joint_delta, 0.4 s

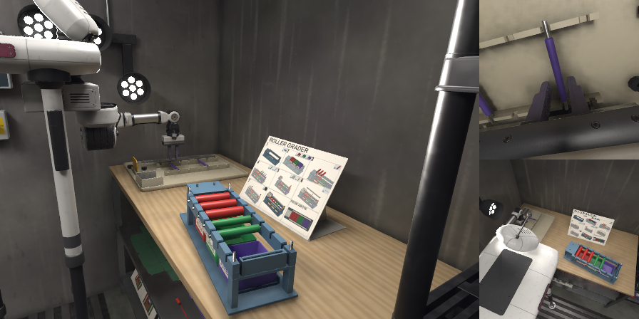R joints -88 88 88 91 92 92 89, 646 376 75, 0 0 -100, -100 4 0, 25. Torso joints 637. Base. Camera 95 -1160 516, 52 81 -27, 85 -53 4

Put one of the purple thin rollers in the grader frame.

R503467522499536478500500 B500500500
